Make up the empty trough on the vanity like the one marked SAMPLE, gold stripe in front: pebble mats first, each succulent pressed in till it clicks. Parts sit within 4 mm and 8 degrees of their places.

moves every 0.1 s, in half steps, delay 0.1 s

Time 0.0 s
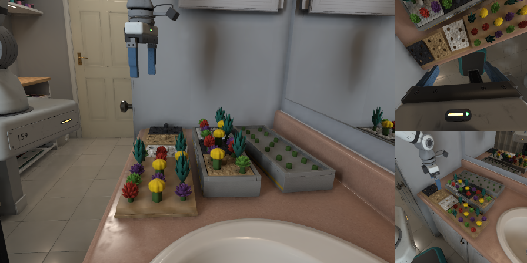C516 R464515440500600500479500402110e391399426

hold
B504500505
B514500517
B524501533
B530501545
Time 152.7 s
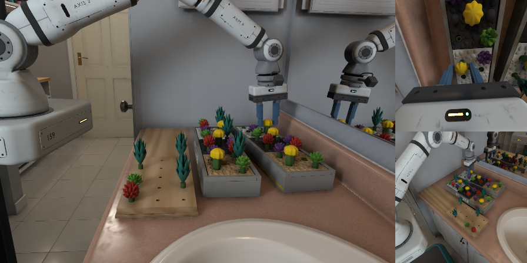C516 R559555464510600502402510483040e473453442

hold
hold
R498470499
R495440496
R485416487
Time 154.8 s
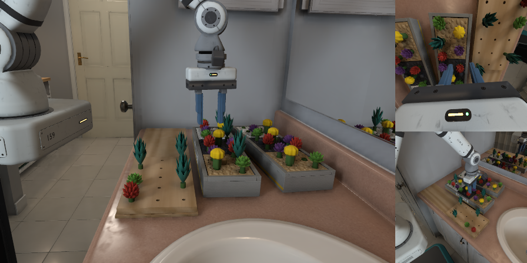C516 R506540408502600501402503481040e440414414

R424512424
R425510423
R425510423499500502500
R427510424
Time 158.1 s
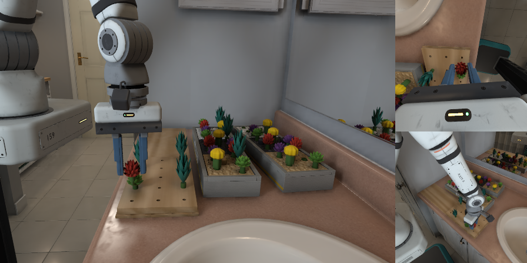C516 R470552369500600500402500479030e432413392

R548434560
R559456575
R564472582501502498500
R566482586
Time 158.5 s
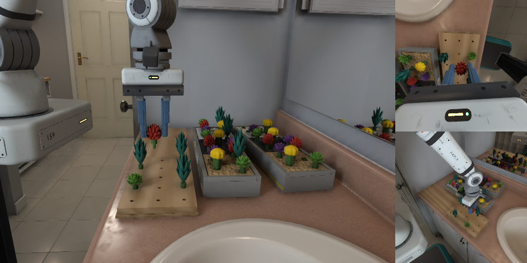C516 R480539383500600499402500479030e425407403

R569484585
R569486585502502501500
R567486584
R567486584
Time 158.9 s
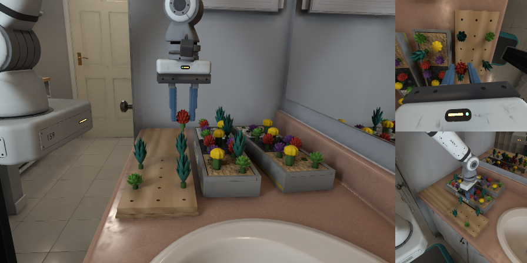C516 R494535401500600500402499481030e430408411

R568486587
R568486587
R566486586501502498500
R567484584
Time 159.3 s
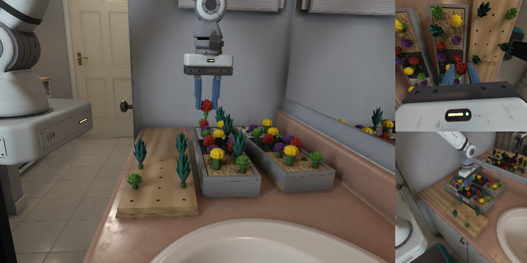C516 R509532422500600500402500481030e438412421

R567484584
R569486585
R568486587
R566484586500502500500
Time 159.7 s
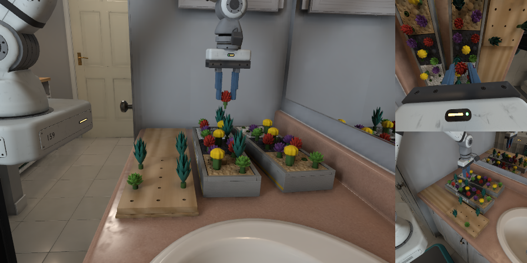C516 R522529438500600500402500482030e444417427

R566486586
R567492584
R566504583
R558532573
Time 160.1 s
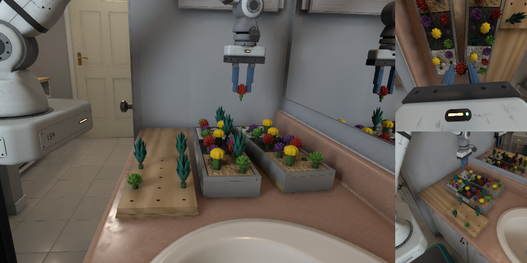C516 R535527456500600499402499483030e453425436

R548562560
R530578537
R514578518501502498500
R502564504
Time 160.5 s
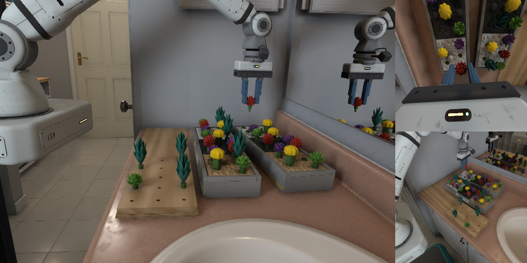C516 R544540468499600499402499483030e463438443

R500548500
R498526499
R498510499
hold
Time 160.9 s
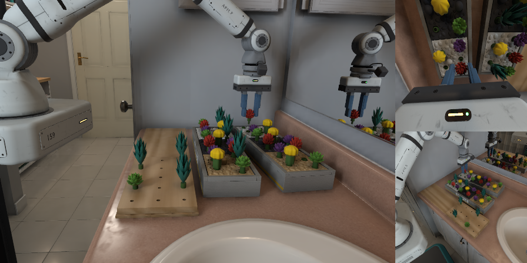C516 R544548468500600500401500484030e466443444

hold
R500516500
R500530500
R500534500
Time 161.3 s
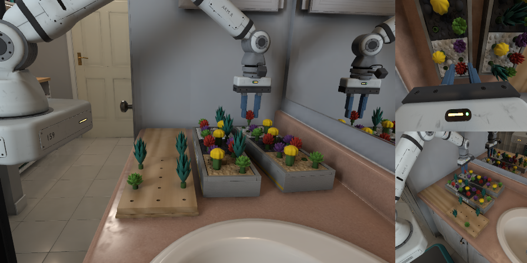C516 R544551468500600500401500484030e467444444

R498526499
R498514499
hold
hold
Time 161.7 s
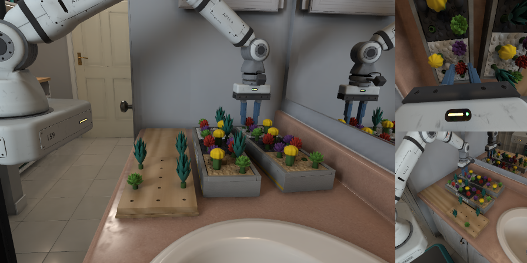C516 R544555468500600500401500483030e468447445

hold
R500510500
R500520500
R500522500
R500522500
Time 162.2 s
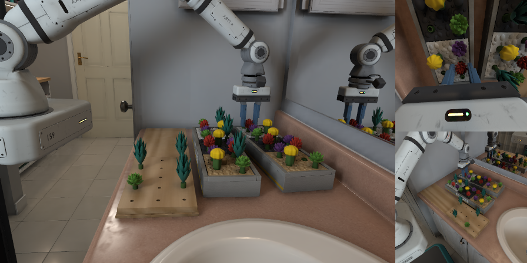C516 R544557468500600500401500484030e469447445

hold
R500520500
R500510500
R500498500
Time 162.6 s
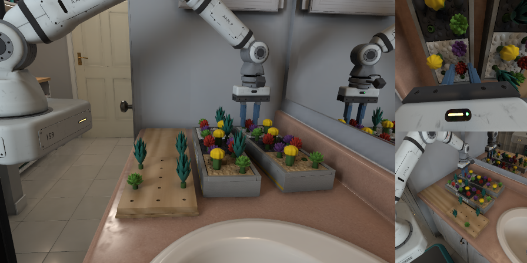C516 R544557468500600500401500484030e469448445

R500496500
hold
hold
R500498500500500500500
hold
hold
hold
R500500500
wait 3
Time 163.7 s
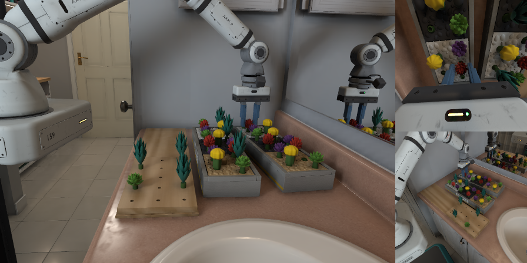C516 R544557468500600500401500484030e469447445

R500500500500500500511
hold
hold
hold
hold
